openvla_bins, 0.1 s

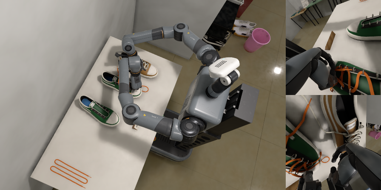R -32 -138 1480, 22 97 13, 32 -20 92, 4, tips 17 32 107, 25 60 109, 6 44 75, -13 40 67. L -76 -56 1475, -28 18 94, -37 -93 7, 0, tips 17 -39 107, 24 -49 108, 6 -45 64, -14 -43 56. Base. Camera 1452, 11 -34 -93

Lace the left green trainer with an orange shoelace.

128 128 128 128 128 128 10 128 128 128 128 128 128 128 128 128 128 128 128 126 128 128 128 128 128 0 128 128 128 128 128 128 128 128 128 128 128 128 128 128 128
